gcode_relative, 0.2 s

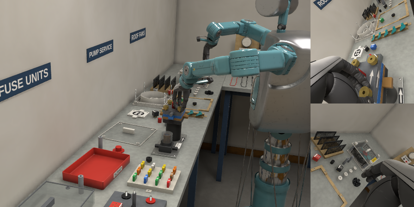R 427 -361 269, 0 0 -100, 26 -97 0, 96, tips 15 -12 123, 24 105 124, 6 106 125. L 449 242 177, 0 0 -100, -68 74 0, 16, tips 15 -31 124, 24 -62 125, 6 -63 125. Base. Camera 166 1733 699, 25 -92 -32, -96 -27 4

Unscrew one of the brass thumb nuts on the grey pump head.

T2 G91 G1 X-0.1 Y-0.8 Z0.5 A0.0 B0.0 C15.7 S1.6
